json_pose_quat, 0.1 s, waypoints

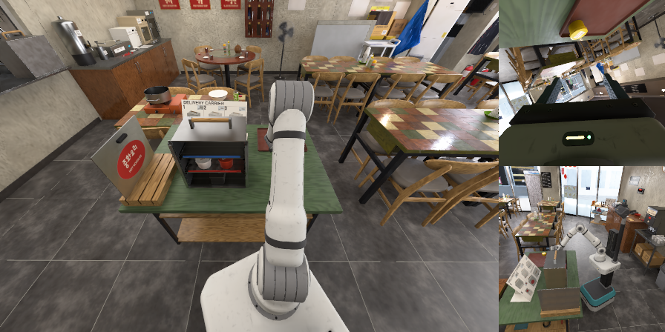R 591 -444 173, 32 -86 -39, 93 22 29, 82. Base. Head -25 45. Camera -3 115 713, 64 -30 -71, -42 -91 0
{"arm": {"position": [0.591, -0.444, 0.173], "rotation": [0.500, 0.578, 0.598, -0.239], "gripper": 0.082}, "base": [0.000, 0.000, 0.000], "head": [-0.438, 0.784]}

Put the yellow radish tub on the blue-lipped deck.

{"arm": {"position": [0.638, -0.510, 0.105], "rotation": [0.463, 0.512, 0.653, -0.312]}, "base": [-0.001, 0.000, 0.000], "head": [-0.435, 0.785]}
